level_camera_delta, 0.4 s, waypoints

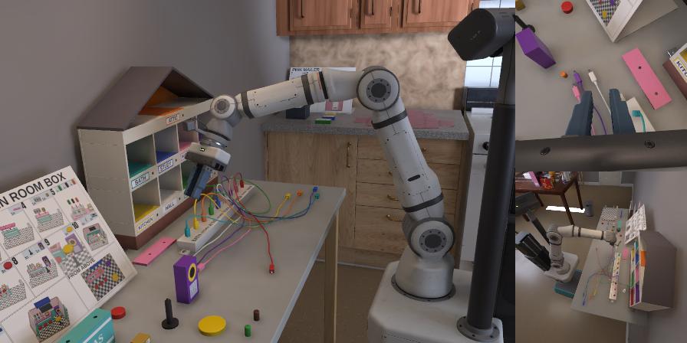R -174 388 1048, -40 82 -41, -71 0 70, 19. Base. Camera 562, -1 31 95, 100 3 0

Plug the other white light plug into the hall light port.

R468567440499472501500 B500500500
